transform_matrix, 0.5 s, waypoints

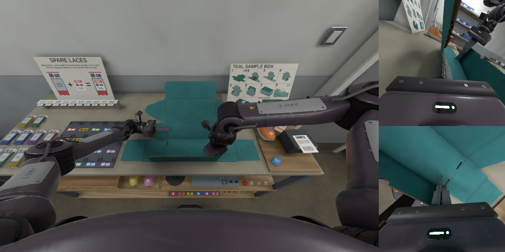R 409 -112 943, 20 1 -98, 63 -76 12, 2. L 555 125 924, -2 -100 -4, -94 0 34, 2. Base. Head 0 52. Camera 132 1 1496, 61 0 -79, 0 -100 0
right matrix: 0.748 0.633 0.197 0.409 0.645 -0.764 0.005 -0.112 0.154 0.124 -0.980 0.943; gripper: 0.002
left matrix: 0.344 -0.939 -0.018 0.555 -0.046 0.003 -0.999 0.125 0.938 0.345 -0.043 0.924; gripper: 0.002
base: 0.000 0.000 0.000
head: -0.001 0.908

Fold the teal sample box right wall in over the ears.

right matrix: 0.670 0.720 0.183 0.405 0.732 -0.681 0.000 -0.109 0.125 0.134 -0.983 0.942; gripper: 0.000
left matrix: 0.339 -0.941 -0.023 0.555 -0.052 0.006 -0.999 0.125 0.939 0.340 -0.047 0.924; gripper: 0.000
